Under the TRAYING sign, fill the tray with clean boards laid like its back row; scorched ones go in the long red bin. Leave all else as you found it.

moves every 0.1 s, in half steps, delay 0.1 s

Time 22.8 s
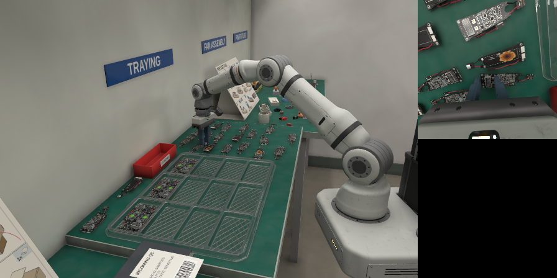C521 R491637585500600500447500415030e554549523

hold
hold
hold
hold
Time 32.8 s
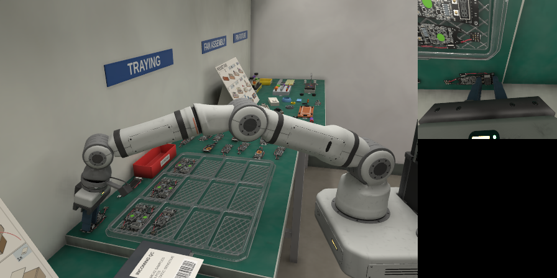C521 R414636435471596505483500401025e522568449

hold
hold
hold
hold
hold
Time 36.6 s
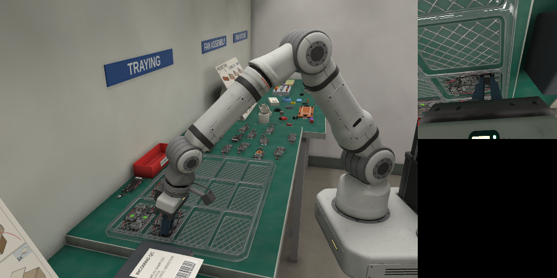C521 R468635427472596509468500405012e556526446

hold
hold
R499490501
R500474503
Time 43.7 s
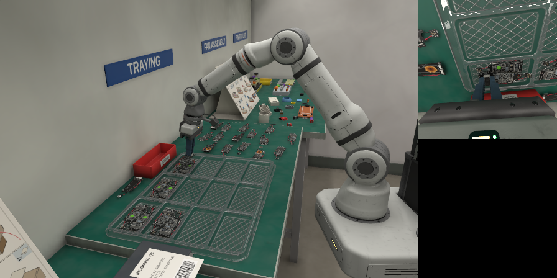C521 R477628533485599506467501405012e559527494

R508500372
R508500374
R508500386497498500500
R507500403
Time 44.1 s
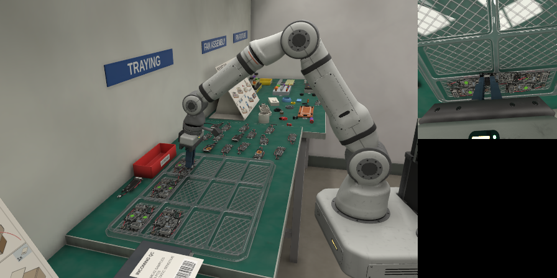C521 R479628504485599505469501405012e564520480

R505502425500498500500
R503504446
R502504466
hold
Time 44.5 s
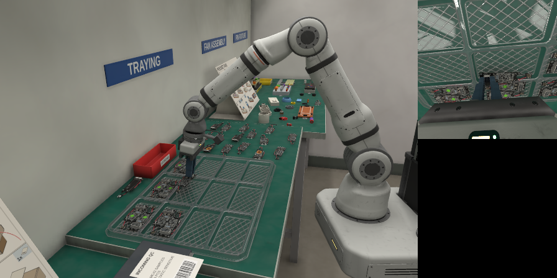C521 R480629492485599506469501405012e565519475

R500500497
hold
hold
R500514500
R501528501
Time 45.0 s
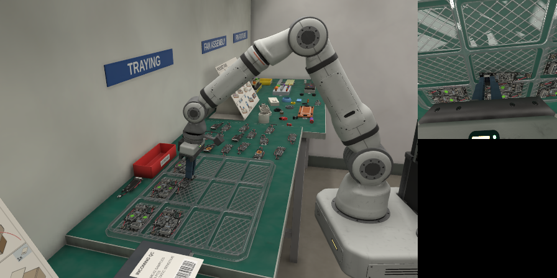C521 R480629491485599505469500405012e565519474

R501536501
R501530501
R501516499
hold
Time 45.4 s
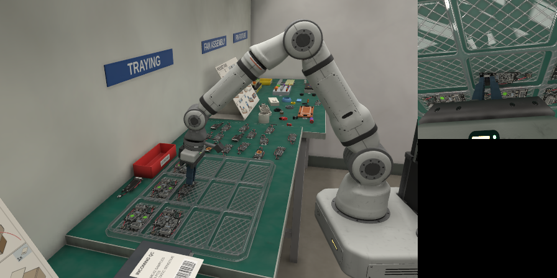C521 R480636492485599505469500405012e562521475

hold
hold
R500500500500500500513
hold
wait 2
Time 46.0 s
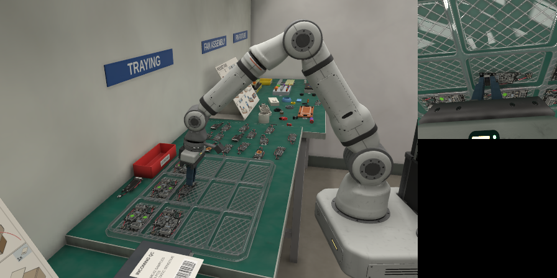C521 R480636491485599505469500405017e562521475

hold
hold
R500490503
R500474503
R499464520
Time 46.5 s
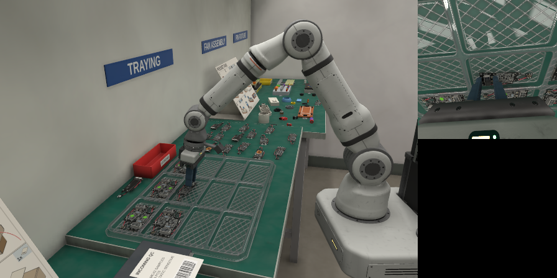C521 R480635491485599505469500405025e562521475

R500464548499500501500
R498476582
R497488607500502503500
R496496622
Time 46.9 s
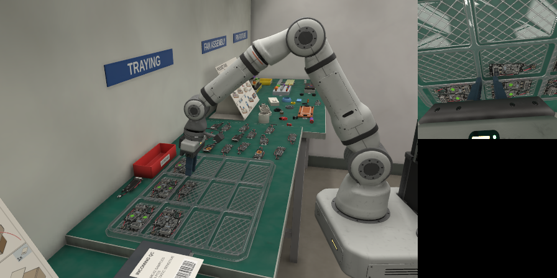C521 R480629500484599505469500405025e565520478

R497500629501502504500
R497500629503502506500
R497500626
R497500626503502503500
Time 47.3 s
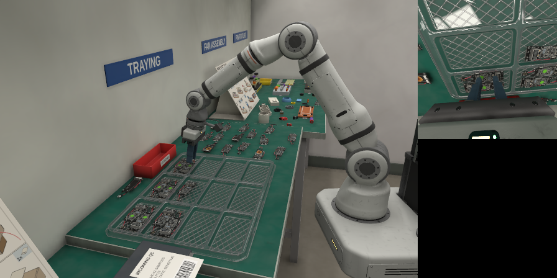C521 R479628526482598505468499405025e563523489

R497500626503502503500
R497500626503502506500
R497500626503502506500
R497500629504502504500
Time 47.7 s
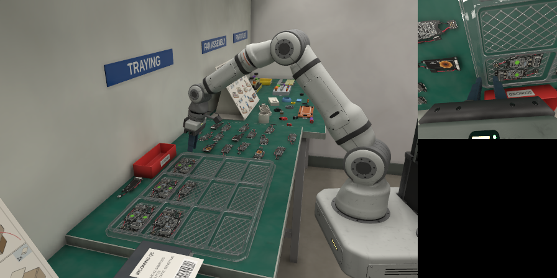C521 R479628551479598507467499406025e560529501

R496500627503502503500
R497500626501502504500
R497500626503502506500
R497500626
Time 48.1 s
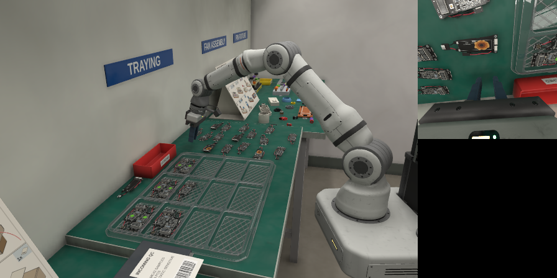C521 R478628577477597508466499406025e557539515

R496500624504502504500
R497502616
R498504599501502504500
R497506578501502504500
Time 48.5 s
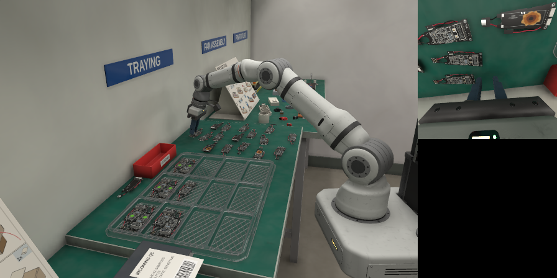C521 R478629602475596509465500406025e555555529

R498508555
R500508533
R498504513501500501500
hold
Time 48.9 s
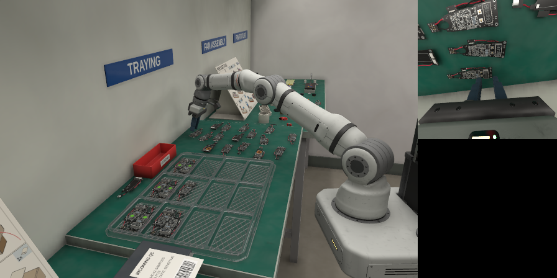C521 R477630614473596510464499407025e553570537

R500498500
hold
R500502500
R500512500
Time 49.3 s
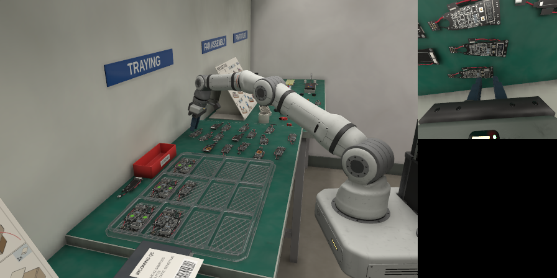C521 R477630614473596510464500407025e553569537

R503524500
R503528500
R501522501
R500514500
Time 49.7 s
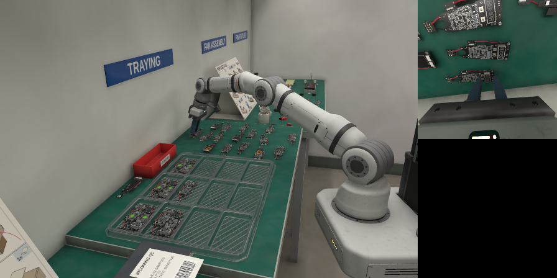C521 R477634614473596510464500407025e553569537

hold
hold
hold
R500498500500500500484
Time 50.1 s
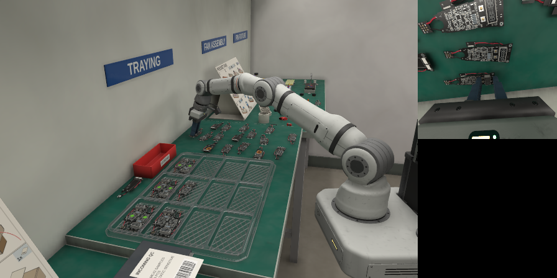C521 R477636614473596510464500407025e553570537

hold
hold
hold
hold
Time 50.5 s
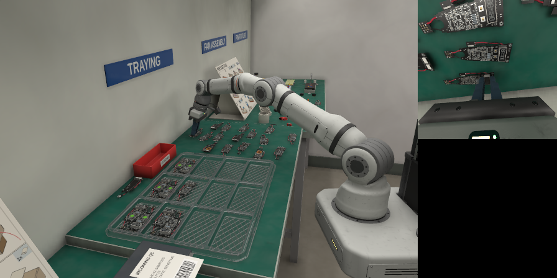C521 R477636614473596510464500407012e553570537

hold
R500490500500500500497
R500470500500500500497
R501460483501500501497
R502464455500500500497
R503476419500498500497
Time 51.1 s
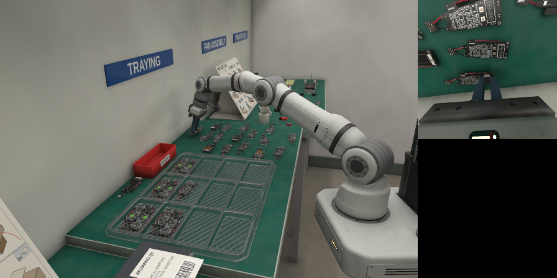C521 R477631614472596510464500407011e554567536

R503488393500498500497
R505496377500500500497
R504498373500500500497
R504500376499498499497
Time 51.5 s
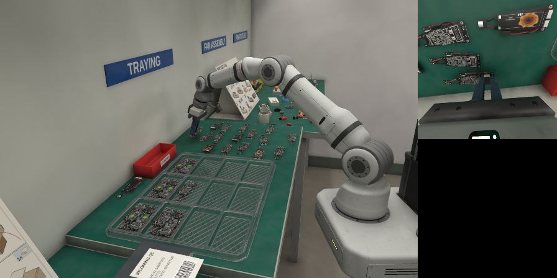C521 R478628594472595511465500406011e557547524

R505500374499498499497
R505500374499498499497
R504500373499500499497
R503500374499500499497
